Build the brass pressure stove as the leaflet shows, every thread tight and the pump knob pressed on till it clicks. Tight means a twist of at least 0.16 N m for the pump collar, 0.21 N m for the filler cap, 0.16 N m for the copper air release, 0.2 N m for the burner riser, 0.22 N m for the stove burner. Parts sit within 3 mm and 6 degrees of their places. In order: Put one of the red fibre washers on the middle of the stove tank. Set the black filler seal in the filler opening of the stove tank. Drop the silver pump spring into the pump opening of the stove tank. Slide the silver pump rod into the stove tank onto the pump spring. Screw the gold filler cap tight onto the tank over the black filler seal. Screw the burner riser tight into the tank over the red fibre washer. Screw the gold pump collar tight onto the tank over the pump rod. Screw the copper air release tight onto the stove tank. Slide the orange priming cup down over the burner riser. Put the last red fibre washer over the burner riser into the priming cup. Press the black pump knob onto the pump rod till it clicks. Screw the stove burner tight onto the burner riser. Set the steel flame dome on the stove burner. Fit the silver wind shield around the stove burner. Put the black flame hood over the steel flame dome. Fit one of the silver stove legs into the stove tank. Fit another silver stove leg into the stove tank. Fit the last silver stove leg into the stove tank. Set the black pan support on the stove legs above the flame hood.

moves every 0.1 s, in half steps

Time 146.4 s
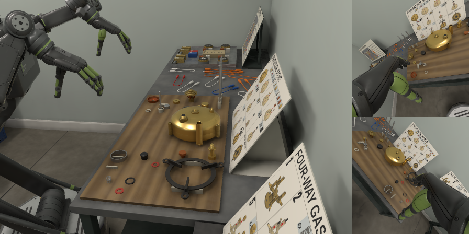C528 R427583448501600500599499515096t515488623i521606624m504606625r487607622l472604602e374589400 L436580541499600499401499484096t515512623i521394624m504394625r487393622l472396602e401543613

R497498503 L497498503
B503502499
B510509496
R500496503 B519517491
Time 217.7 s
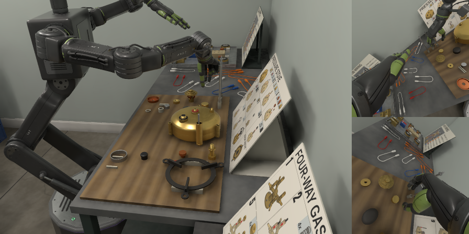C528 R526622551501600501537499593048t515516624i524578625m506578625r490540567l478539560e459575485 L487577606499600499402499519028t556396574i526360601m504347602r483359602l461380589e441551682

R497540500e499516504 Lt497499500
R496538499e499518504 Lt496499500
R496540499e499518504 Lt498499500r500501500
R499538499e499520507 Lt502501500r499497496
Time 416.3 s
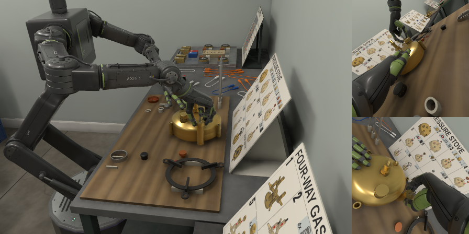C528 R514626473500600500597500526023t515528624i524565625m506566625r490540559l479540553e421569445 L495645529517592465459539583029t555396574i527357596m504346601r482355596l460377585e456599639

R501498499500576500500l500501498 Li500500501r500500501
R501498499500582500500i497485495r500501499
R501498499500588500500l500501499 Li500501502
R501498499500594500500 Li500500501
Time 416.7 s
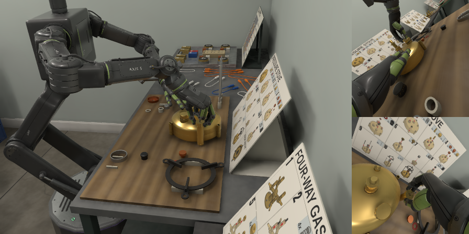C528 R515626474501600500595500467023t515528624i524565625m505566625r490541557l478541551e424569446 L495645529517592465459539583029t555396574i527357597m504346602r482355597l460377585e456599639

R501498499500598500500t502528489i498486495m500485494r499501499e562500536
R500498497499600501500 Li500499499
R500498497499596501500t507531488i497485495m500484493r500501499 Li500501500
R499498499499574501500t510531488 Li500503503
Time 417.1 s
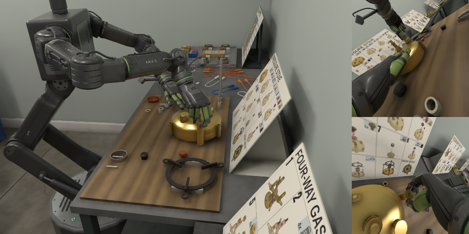C528 R515626474501600500550499413021t508528623i524564625m506565625r490542556l478542551e437570455 L495645529517592465459539583030t555396574i527356597m504346601r482354597l460377585e456599639

R499498501500548500500t512531488 Li499504504
R500498503500536500500t514531488i497484495m500487495 Li500499498
R502498504500532500500m500490496 Lm501528522
R506496505501532501500
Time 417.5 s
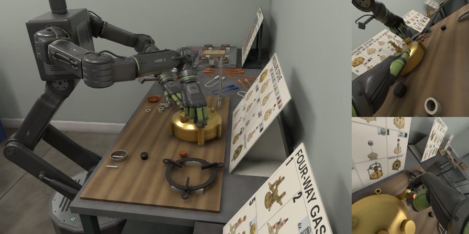C528 R515627473500600499524499403018t509530623i524565625m506560623r490543556l478542551e442571460 L495645529517592465459539582029t555396574i526357598m504347602r482355597l460377585e456599639

R506496505501536501500t513529488i497482493m499493497 Li501499497
R507498504501558499500t512526490i497478493m499493498 Li501499497
R505500507501582499500t502508498i499491498e550504564 Li501499497r500499499
R503502508501594501500t501505499i500492498m500495499e553498576 Li501499497m503529522
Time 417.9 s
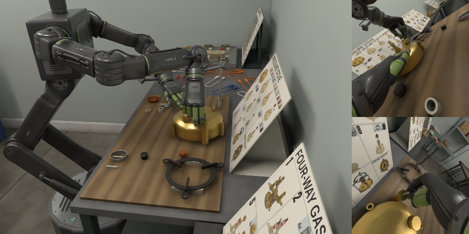C528 R515626473500600499477499403000t516550617i522556623m505553621r490543556l478542551e450573469 L495645529517592466458538582029t555396574i527357597m503346601r482354597l460377585e456599638

R503502508501590501500t501502500i500494498m500497500e553488579 Li500503501r500501500
R503500505501558499500t499480508i501504502m501507504r500498507l501498506 Li500499496r500502501
R500498500500496500500t499481507m501507503 L500498500500500500500r500501501
Rt500478507 Li500499496
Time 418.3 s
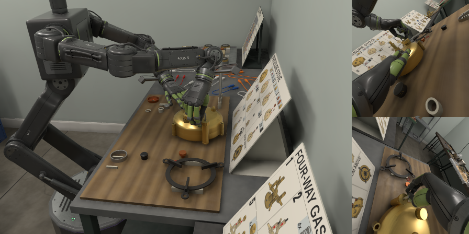C528 R516626472499600498443498418000t514545621i524559625m506558625r490541561l479540556e455571478 L495644529519591463459541581027t555396574i527357595m505351607r482355597l460377585e456600639

R500502506t501480505r500500502 L496508502i500501502m502525517
Rt502480504r500500502l500500502 Lm502525515
Rt503481504 Lm502522514
Rt504484503r500500502 Li500501503m502518512
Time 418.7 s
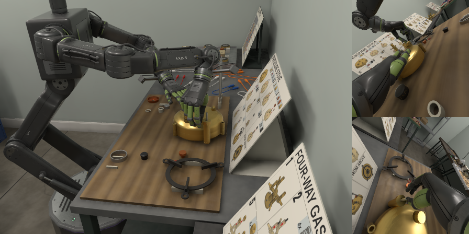C528 R515626472499600498447498415014t512531625i524560626m506560625r490541564l479540558e455571477 L495643529519591462459542581024t555396574i527357596m505356611r482355598l460377585e455600639

Rt505489502r500500502l500499501 Lm502517512
Rt506492501 Li500499500m502515511
R502496504t507493501 Lm502514510
R497482503t507495501 Lm502512509
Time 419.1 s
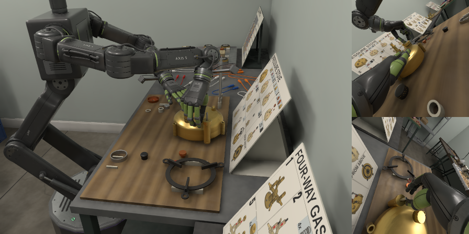C528 R515626472499600498447498415018t513527625i524560626m506560625r490541566l478539559e455571476 L495643529519591463459542581026t555396574i527356597m505354609r482355598l460377585e455600639

R495466503t507497501e498468490 Lm502511509
R496456502t506500500e497458492 Lm501513510
R496454502t503503500e500456497 Lm501512510e505488494
R497456503t497507499e503460503 Lm500511509
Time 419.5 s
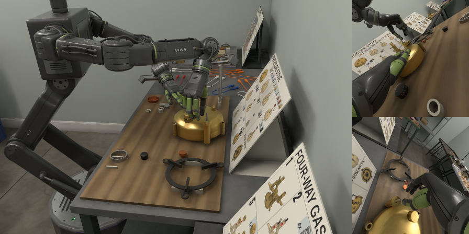C528 R514618472499600498447498415020t519525626i524560626m506560625r490541566l478539559e454563474 L495643529519591463459541581027t555396574i527356597m505352608r482355598l460377585e455600639

R499462501t496507499e500470503 Lm500510509
Rt497506499e500484503 Lm500509508
R499494501 Lm501508508
hold
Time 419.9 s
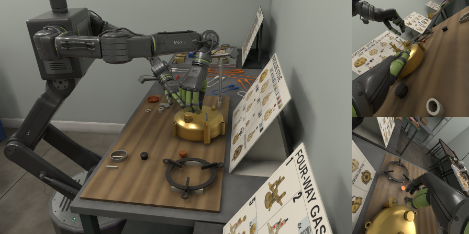C528 R514613472499600499447499415013t516533625i524560626m506560625r490541566l478539559e454559474 L495644529518591463459541581028t555396574i527356597m505351607r482355598l460377585e455600639

Lm500509508
R500496503500496500500t499491499i500509499m500509500 Lm500508507
R500490503500482500500t499483499i500517499m500517500e493480493
R503486503500466500500i500515500e486468485 Lm500507506
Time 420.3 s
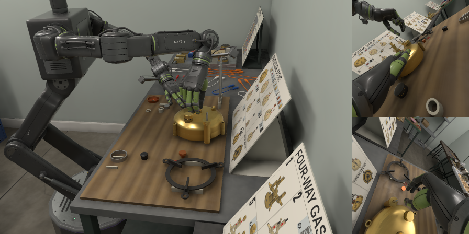C528 R515612472499600499452499412029t515525624i524568625m506569625r490541566l478539559e453557474 L495644529518591463459541581028t555396574i527356597m505350606r482355598l460377585e455600639

R504486504500450500500t500491500e482466478 Lm500506506
R507490504500438500500e473468470 Lm500505505
R507494504500432500500i500501500 Lm500505504
R509494505500428500500
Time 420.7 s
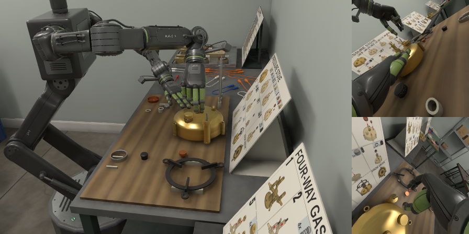C528 R516610473499600498494498400046t515516624i524577625m506577625r490541566l478539559e448551467 L495644529518591464459541582028t555396574i527356597m504349605r482355598l460377585e455600639

R509494505500426500500 Lm500504504
R509496505501426499500 Lm500504504
R509498505501428499500
R509498505500428500500 Lm500503503
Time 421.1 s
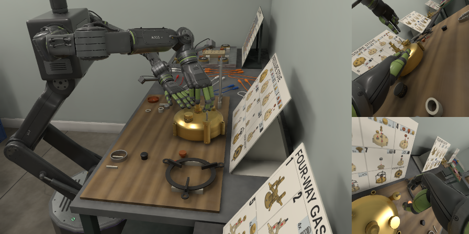C528 R518610474500600499541499409046t515516624i524577625m506577625r490541566l478539559e439551458 L495644529518592464459540582029t555396574i527356597m504348604r482355598l460377585e456600639

R509498505500428500500
R510500504501428499500
R509504505503434500500
R506508505500446500500
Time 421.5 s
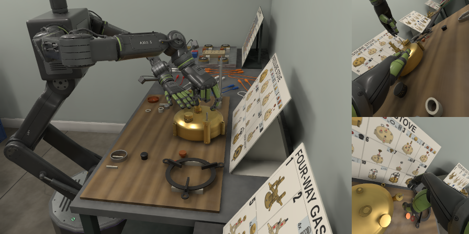C528 R520611475500600499585499447046t515516624i524577625m506577625r490541566l478539559e431554451 L495645529518592464459540582029t555396574i527356597m504348603r482355598l460377585e456600639

R503512503500464500500
R501514501501480499500e496502496 Lm501503504
R500516500501492499500
R499512501 Lm500503503
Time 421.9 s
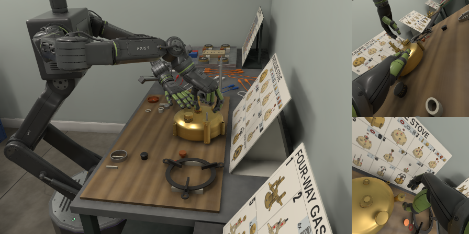C528 R521614475501600500593499464046t515516624i524577625m506577625r490541566l478539559e429555450 L495645529518592464459540582029t555396574i527356597m505347603r482355598l460377585e456599639

R499506501
R499500501
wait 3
Lm500504504
R496496502
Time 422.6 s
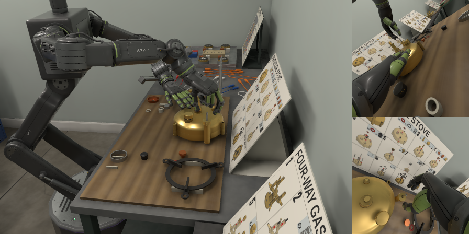C528 R521615475501600500593499464046t515516624i524577625m506577625r490541566l478539559e429556450 L495645529518592465459540582029t555396574i527356597m505347602r482355598l460377585e456599639

Lm500504505
R497496503
hold
hold
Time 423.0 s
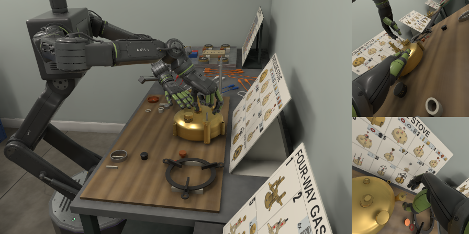C528 R520615475501600500593499464046t515516624i524577625m506577625r490541566l478539559e429556449 L495645529518592465459540582029t555396574i527356597m505347602r482355598l460377585e456599639

R500508500 L496508502507500504500
R503520500 L496514504512500508500m500503504
R503526500 L495520506515498510500
R503526500 L493524505516498509500m500506507r500501501
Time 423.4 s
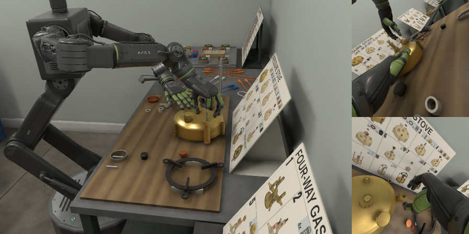C528 R521619475501600500593499464046t515516624i524577625m506577625r490541566l478539559e430557450 L495645530516593468458536583032t555396574i527354595m504343597r482353595l460377585e457597638

R500526500 L496524504m500508509r500502502
R500526500 L497524503512500508500i500503503m500510511r500503504
R500524500 L497522503i500504504m500511512r501504505
R499522501 Li500505505m500510512r501505506
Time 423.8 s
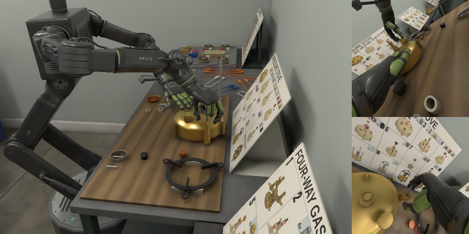C528 R521624475501600500593499464046t515516624i524577625m506577625r490541566l478539559e430559450 L495646530516594468458535583033t555396574i527353593m504342596r482351593l460377585e457597638

R499512501 Li500504504m500512514r501505506
Li500505506m500513514r501506507
Li499506507m500512513r501507508
Li499506508m500512514
Lm500514515r501507508
R500498500 Li500505506m500515516r501507508
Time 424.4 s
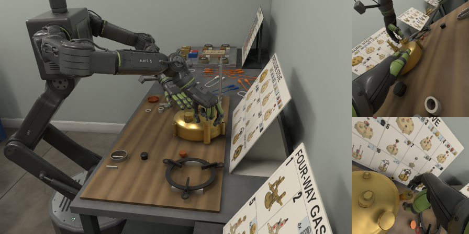C528 R521626475501600500593499464046t515516624i524577625m506577625r490541566l478539559e431560450 L495645530516593468458536583032t555396574i527355595m504343598r482353595l460377585e457597638

R501498499 Li500506506r501508508
Lm501515516r501508509
Li500506506m501516516
Li500506506m501516516
Li499506507m501516516r501508508
R500500500 Li499505506m501517516
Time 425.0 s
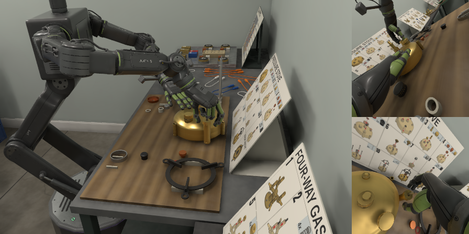C528 R521626475501600500593499464046t515516624i524577625m506577625r490541566l478539559e431560450 L495645529516593467458537583030t555396574i527357597m504345600r482355597l460377585e457597638

R500500503t500504500i500498500m500499500 Li499506506
R499498507t501515498i499493499m500494499r500500498l501500499 Li500505505m501517516r502507508
R499498507t500505500i500498500m500498500r500499500l501500500 Lm501517516
Rt501515497i500492499m500492498r500500498l500500499 Li500505505
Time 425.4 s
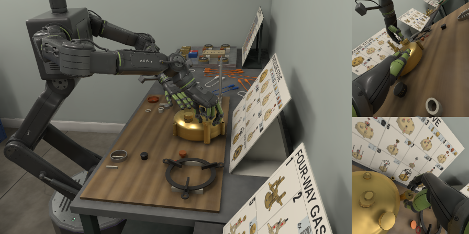C528 R521626475501600500593499464034t515525624i523573625m506574625r490540565l479539559e431560451 L495645529517593467458537583029t555396574i527357597m504346601r482355598l460377585e457597638

R500498503t500496501i501500501m500499501r500500501l500500501 Lm501518516
Rt500494501m500500501 Lr501506506
Rt500493501
Rt500497500i500501500 Li499504505m501518517
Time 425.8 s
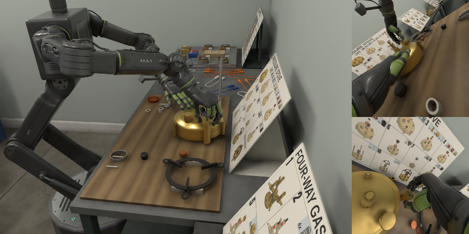C528 R521626476501600500593499464037t515521624i524572626m506572625r490540566l479539560e431560451 L495645529517593467458537583029t555396574i527358598m504346601r482356598l460377585e457597638

Rt500507500i500492500m500494500
R500498500t500504500i500497500m500498500
Rt501511498i499494498m500495498r500500498l500500499 Li499504504m501519517r502506506
Rt500505500i500493500m500495500r499500500l500501500
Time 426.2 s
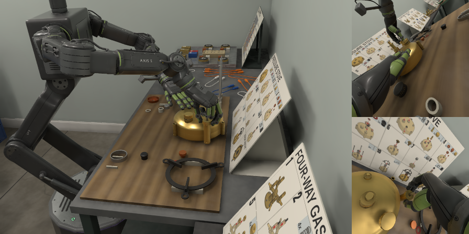C528 R521626476501600500593499464028t515525624i524567625m506569625r490540566l479539559e431560451 L495645529517593467458537583030t555396574i527357598m504346601r482355598l460377585e457597638

Rt500499500i500495500l500500501
Rt500504499i500500499m499500500r500500501l500500501 Li499503504m501519517
Rt501515496i499497498m500497498r500500498l500500498 Lm501520517
Rt502525493i498492497m500492496r500500497l501500497 L493530507
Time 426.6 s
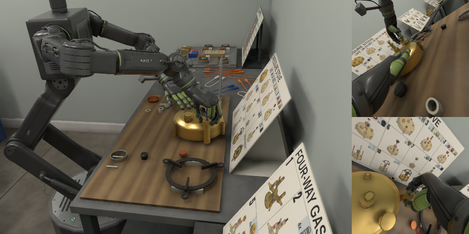C528 R521626476501600500593499464025t515526624i524566625m506567625r490540566l478539559e431560451 L495645529517593467458537583030t555396574i527357598m504346601r482356598l460377585e457597638

Rt502525492i498489497m500490496r500500497 Li499503503m501520518
Rt502525492i498488497m499489496r500500497l501501497 Li500502502r502505505
Rm499488496r500500497 Li500501501
Rr500500497l500500498 Li500502502
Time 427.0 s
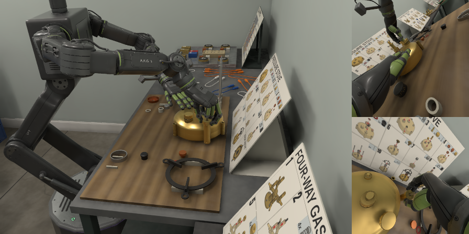C528 R521626476501600500593499464023t516527624i524565625m506566625r490540561l479540555e431560451 L495645529516593467458537583030t555396574i527356597m504345600r482355597l460377585e457597638

R500498500500502500500m500489496r500500497l500500498 Lm501521519
R500498500500518500500 Lm501522519r501506506
R500498500499534501500r500501497l500501498 Li499503503
R500498500499540501500e522492517 Lm501523520r501506507
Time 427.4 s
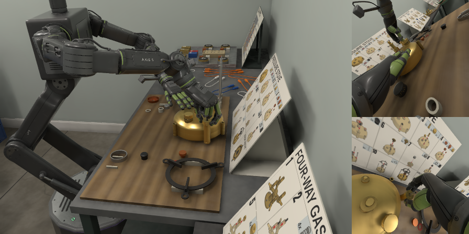C528 R521626476501600500588499453023t513527624i524564625m506566625r490540558l478540553e433560452 L495645529516593467458537583030t555396574i527357597m504346601r482355597l460377585e457597638

R499498499500542500500
R499498499500542500500t507525491m500488495r500501499l500501498
R499500499500540500500
R499498499499532501500 Lm501523520
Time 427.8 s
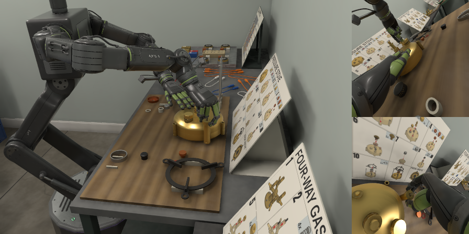C528 R521626476501600500570499429023t510528624i524564625m507567625r490542557l478542551e438559456 L495645529517593467458537583030t555396574i527357597m504346601r482355598l460377585e457597638

R499498501500488500500t511525492r499501499 L500498500500500500500
R500498503
Li500499499m500520516r501501501
L495510503i501498498m500515511r499496495
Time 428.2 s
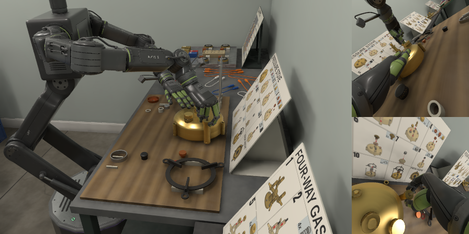C528 R521626476501600500574499433023t513527624i524565625m507565624r489542556l478542551e437560455 L495643529519591464459541582025t555396574i526359599m504353609r483361603l460377585e456599639

Rt509526491i498488496m499490496r500501500 Li501498498m500514510r499495494
Rt505515496i499493498m499494498 Lm501512509
Rt501501500i500499500m500499500r500499500 Li500499499
Rt500498500i500502500m501502500r500499500
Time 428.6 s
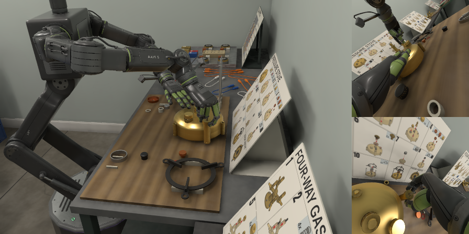C528 R521626476501600500574499433025t512526624i524565625m506566625r490542556l478542551e437560455 L495643529518592465459540582026t555396574i527357597m504353608r483356598l460377585e456599639

Rt501496500i500504500m501504500 Lm501512510
Rt501492500i500510500m500509500r500500502l500499501 Lm501511509
Rt502492500m500509500r500500504l500499503
Rt502496500m500505500r500499503l501498506 Lm501510509
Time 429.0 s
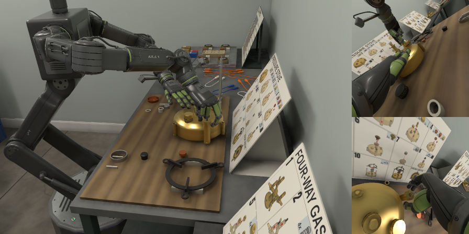C528 R522626476501600500574499433043t513518624i524575626m507576625r490542559l478541553e437560455 L495643529518592465459540582027t555396574i527356597m505352607r483356598l460377585e456599639

Ri499501500r500499506l501500504 Lm501510508
R499490501l500500502 Lm501509508
R499476501r500499505l500500502 Lm500508507
R499458501r500500502 Lm500507507
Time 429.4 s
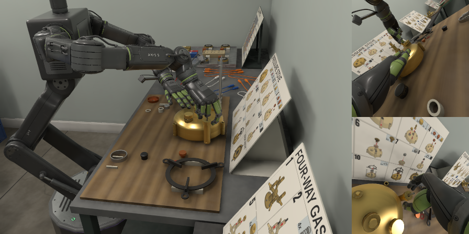C528 R522624476501600500574499433043t515518624i523575626m507576625r490540564l478540556e437559455 L495643529518592465459539582027t555396574i527356597m505351607r483356598l460377585e456599639

R497442503r500500502 Lm500506506
R484440491500488500500l501500502e476476484
R459456468500462500500
R436484448500442500500
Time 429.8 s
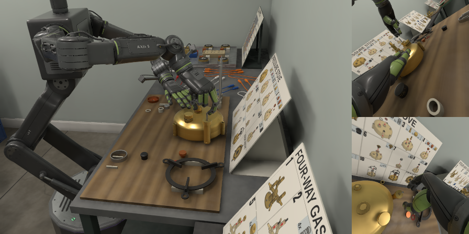C528 R516613472501600500585499447043t515518624i523575626m507576625r490540566l479540559e429555450 L495644529518592465459539582028t555396574i527356597m505350606r483356598l460377585e456599639

R424512441500434500500l500499501 Lm500507506
R427536446500438500500 Lm500506506
R438558453500446500500 Lm501505505
R454570464500458500500 Lm501504504
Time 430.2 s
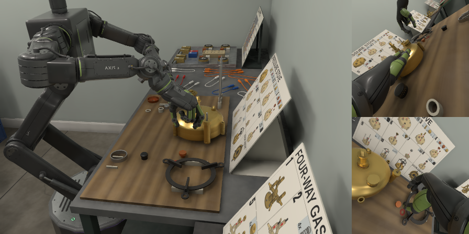C528 R503621461501600500599499484043t515518624i523575626m507576625r490540566l478539560e407561440 L495644529518592465459539582028t555396574i527356597m504349605r483356598l460377585e456599639

R472572475500472500500
R485562487500486500500 Lm501504504
R493546496 Lm501504503
R496532502500498500500 Lm500503503
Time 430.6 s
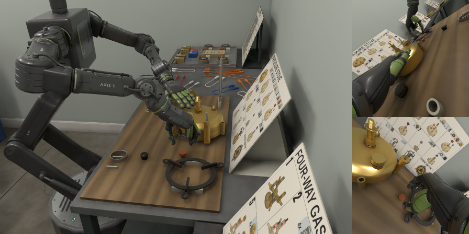C528 R499635457501600500600499497043t515518624i523575626m507576625r490540566l478539560e404564439 L495644529518592466459539582029t555396574i527356597m505348604r483356598l460377585e456598639

R499522501 Lm500503503
R499512501
Lm500503503
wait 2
R499498501
hold
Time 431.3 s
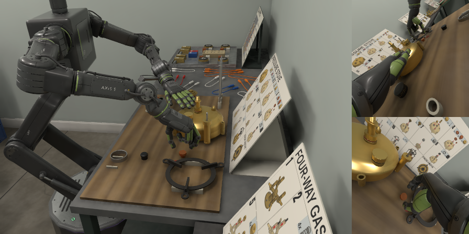C528 R499638457501600500600499498043t515518624i523575626m507576625r490540566l478539560e405565439 L495644529517592466459538583029t555396574i527356597m505347602r483356598l460377585e456598639

R497498503
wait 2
Lm500503504
hold
R499498501
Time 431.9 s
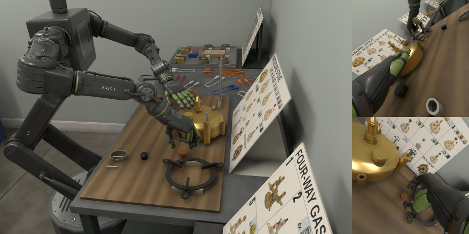C528 R499638457501600500600499498043t515518624i523575626m507576625r490540566l478539560e405565439 L495644529517592466459538583029t555396574i527356597m505347602r483356598l460377585e456598639

R497508503t500501500m500499500 Lm500503503
R499522504
R500526503
R499524501
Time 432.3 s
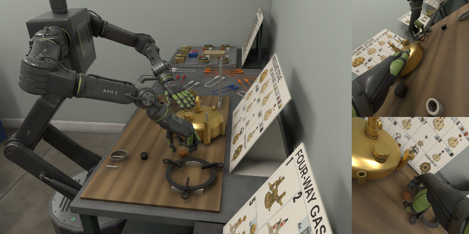C528 R499642457501600500600499498042t515519624i523575626m507575625r490540566l478539560e406565439 L495644529517593466459538583030t555396574i527356597m504347602r483356598l460377585e456598639

R499518501e510498501
R499514501e511496502
hold
hold
